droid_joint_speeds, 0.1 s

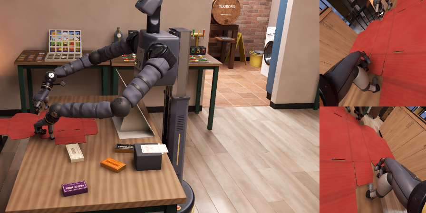R joints 55 44 -71 62 104 -42 -52, 634 -277 3, 5 6 -100, 65 76 8, 29, tips 16 16 107, 16 78 108, 6 44 75, -10 40 66, -21 39 60. L joints 51 26 -62 66 76 -45 -32, 631 89 2, 4 -7 -100, -56 82 -8, 30, tips 16 -16 107, 16 -78 107, 6 -44 74, -10 -40 66, -21 -39 59. Torso joints 682. Base. Camera 678 1772 790, -34 -87 -35, -94 34 5

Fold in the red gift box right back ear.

[-0.02, -0.03, 0.01, -0.04, 0.01, 0.01, -0.04, 0.69, 0.000, 0.000, 0.000, 0.000, 0.000, 0.000, 0.000, 0.000, 0.000, 0.000, 0.000, 0.000, 0.000, 0.000, 0.000, -0.03, -0.02, 0.01, -0.07, 0.03, 0.03, -0.08, 0.69, 0.000, 0.000, 0.000, 0.000, 0.000, 0.000, 0.000, 0.000, 0.000, 0.000, 0.000, 0.000, 0.000, 0.000, 0.000, 0.000, 0.000, 0.000, 0.00]
